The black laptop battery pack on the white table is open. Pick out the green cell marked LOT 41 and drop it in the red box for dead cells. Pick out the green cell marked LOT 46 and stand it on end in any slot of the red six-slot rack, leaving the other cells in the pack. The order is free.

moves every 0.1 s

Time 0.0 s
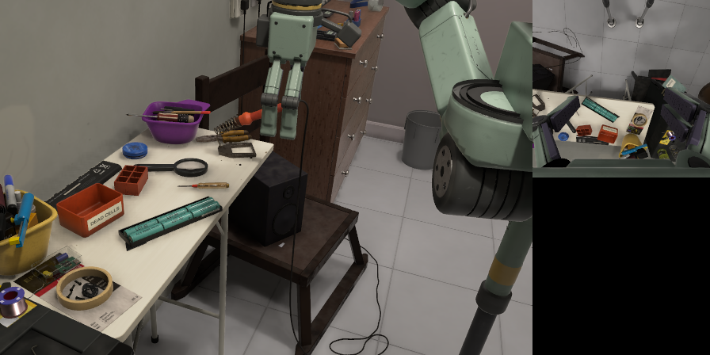C530 R512568414500600500479500402120e577535471

R500500500500500500460
R496503501500501500460
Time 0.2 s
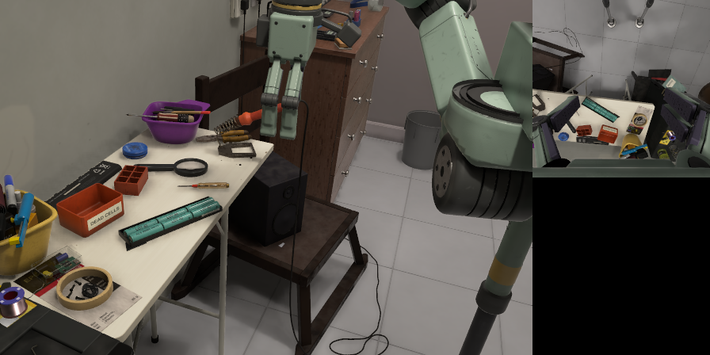C530 R512568414500600500479500402119e577535471

R490508503500504500460
R480516507500508500460
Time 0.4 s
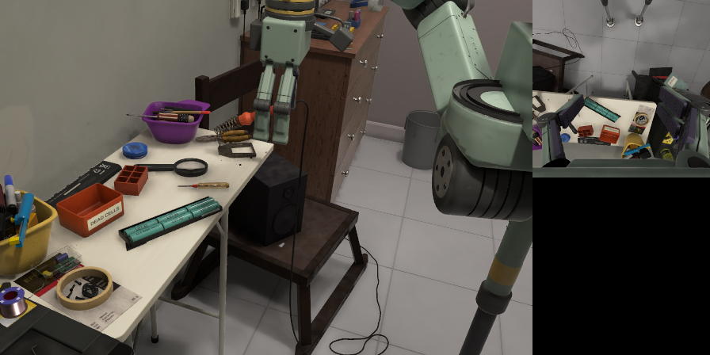C530 R509571415501600500475500403106e576535471

R469525510500513500463
R462531512500516500500e483500499
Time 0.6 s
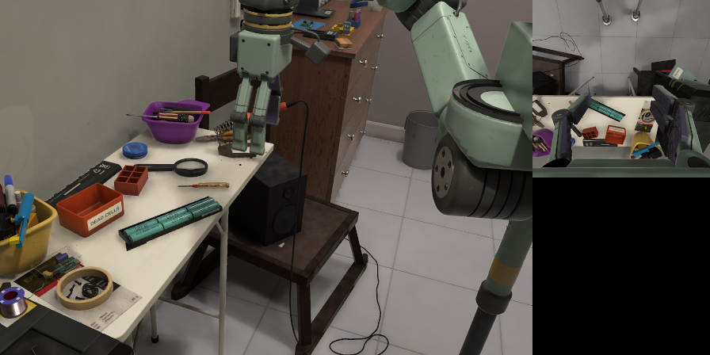C530 R502577417501600500464500407089e572535471

R459534513500516501500e480501499
R459536513500516501500e472517504
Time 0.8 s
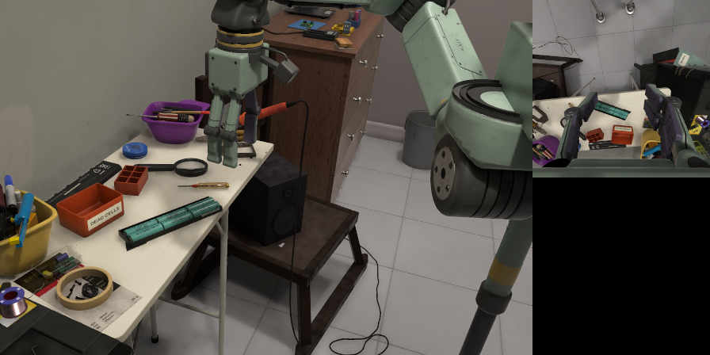C530 R495582420501600500456500410075e568535471

R458538513500517501500e468526506
R459540513500517501500
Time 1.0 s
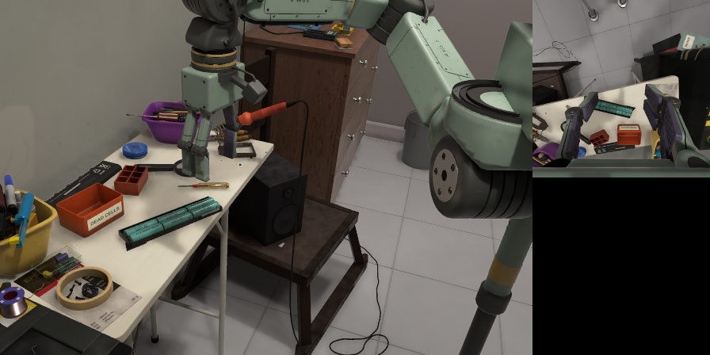C530 R484593423501600499442500418074e560541472

R460540513500517501500
R461541512501516502500
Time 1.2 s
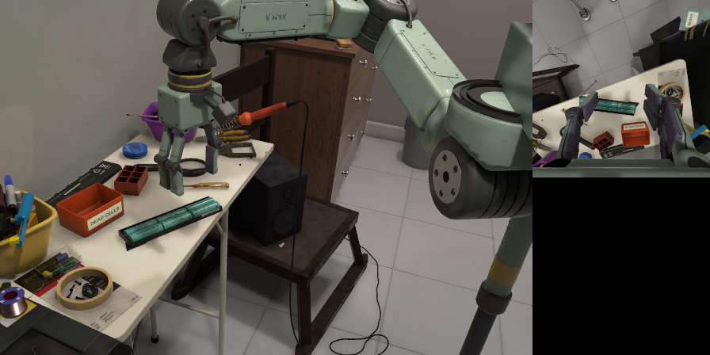C530 R475602426501600499432500426074e554544472

R462541512501515502500
R463542512500515501500
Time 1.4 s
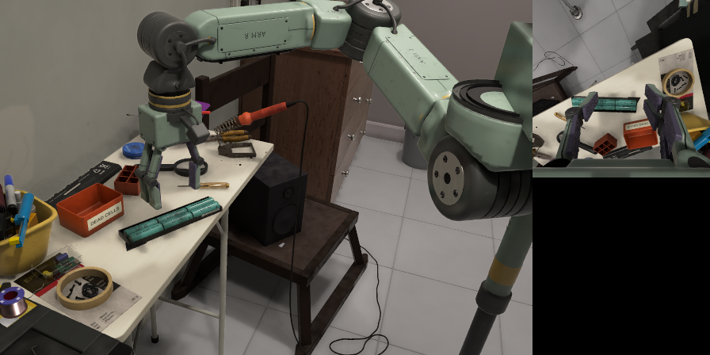C530 R467611429501600500424501435074e548548471

R464542511500515501500
R470540509500512501500
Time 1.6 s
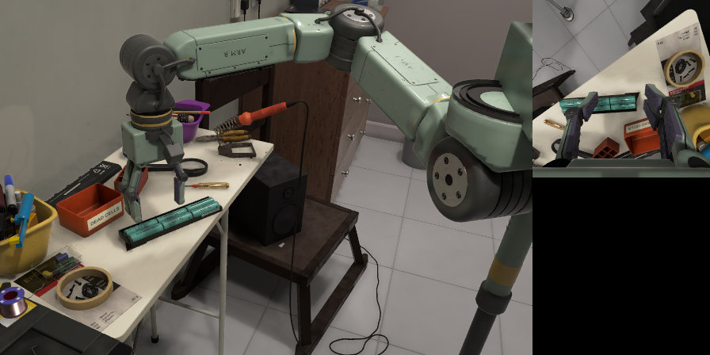C530 R460620431501600500418501443074e542553470

R478536507500509501500
R486527504500506501500
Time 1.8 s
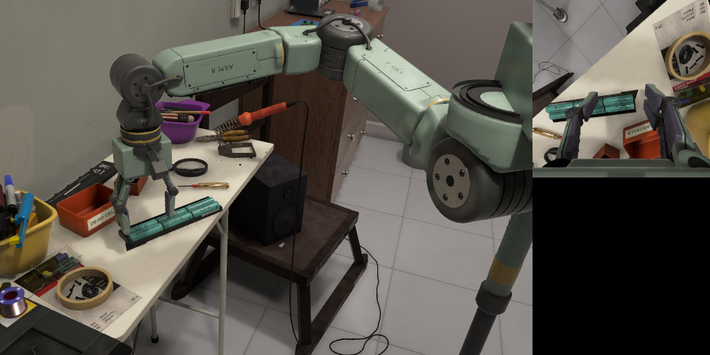C530 R456627433501600500415501448074e538557469

R494516502
R498508500
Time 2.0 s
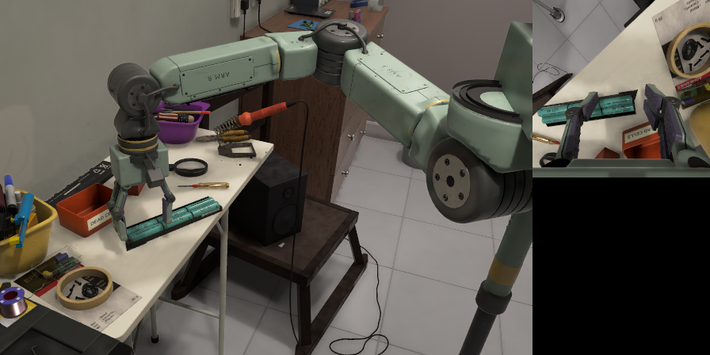C530 R455630433501600500414500449074e537559469

R500503500
R500501500
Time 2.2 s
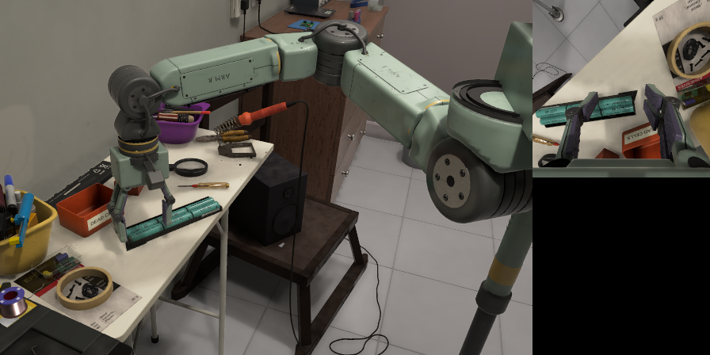C530 R455631433500600500414500449074e537559469

hold
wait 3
R500504500500512500500
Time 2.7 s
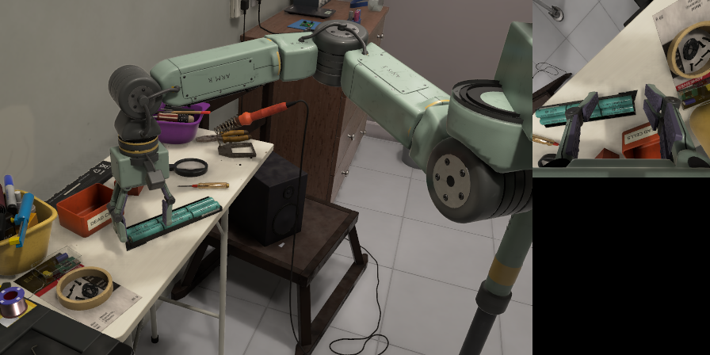C530 R455631433500600500414500449074e537559469

R499508499500524500500
R499509499500526500500
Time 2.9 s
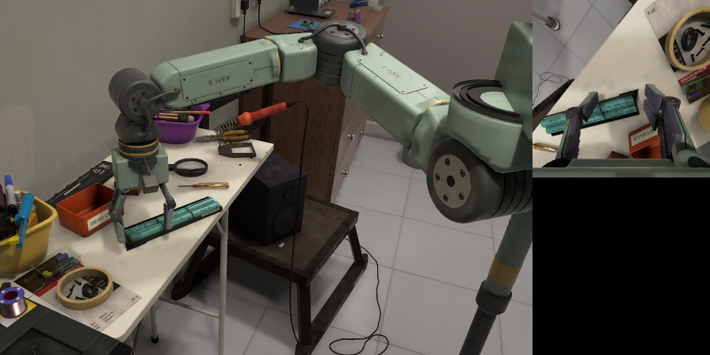C530 R455632433500600500406500465073e537560469

R499508500500522500500
R500509500500512500500
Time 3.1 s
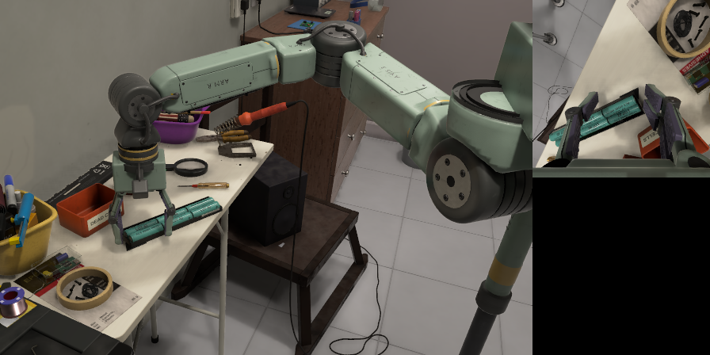C530 R454634433500600500402500482073e536560469

R500510500
R503507502
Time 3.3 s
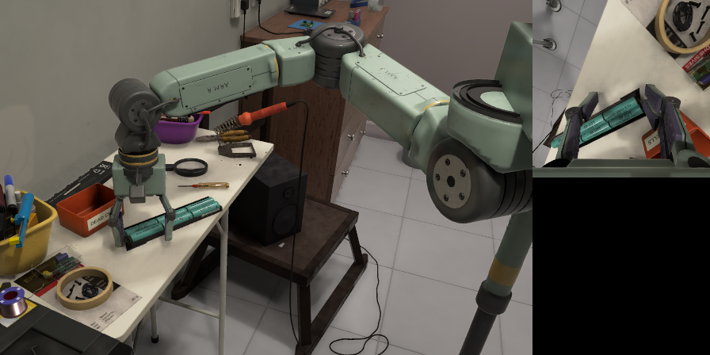C530 R454636433500600500401500485073e536561469

R505502505
R505500505
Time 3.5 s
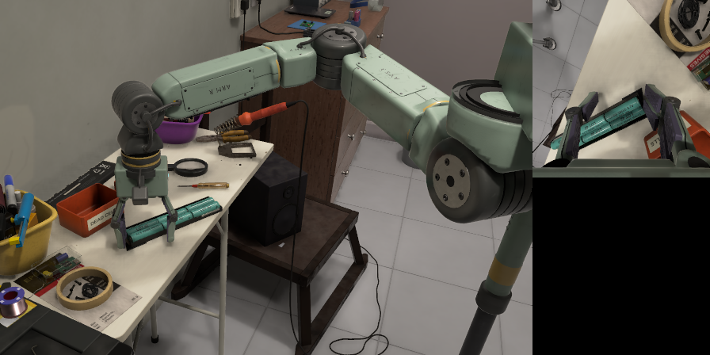C530 R456637434500600500401500484074e537561470

R503500503500498500500
R501500503500488500500
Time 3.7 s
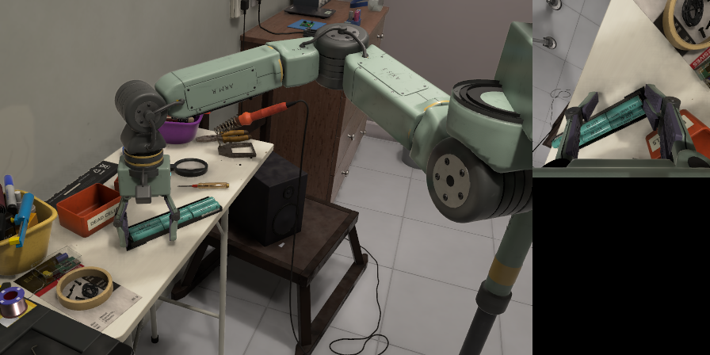C530 R456637435500600500401500483074e538561470

R501500505500478500500
R500500505500473500500
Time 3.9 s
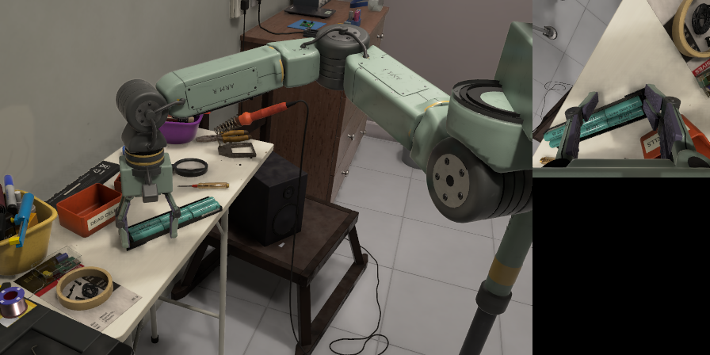C530 R456637436500600500405500467073e539562471

R499500505501472500500
R499500504501476500500
